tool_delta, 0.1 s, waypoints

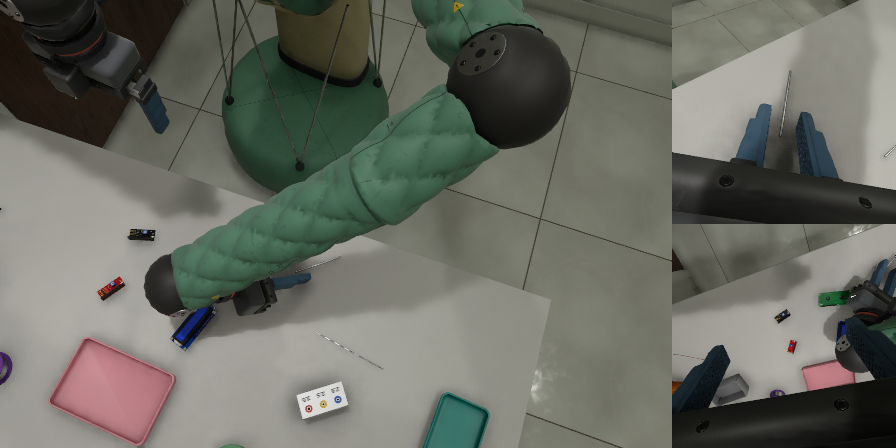R -263 598 388, 0 100 0, 90 0 -44, 110. L -55 888 264, 77 57 28, 34 0 -94, 25. Camera 903, 1 93 36, 100 -1 0

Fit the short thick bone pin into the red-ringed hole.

R500500500500500500500 L500500500499500500475
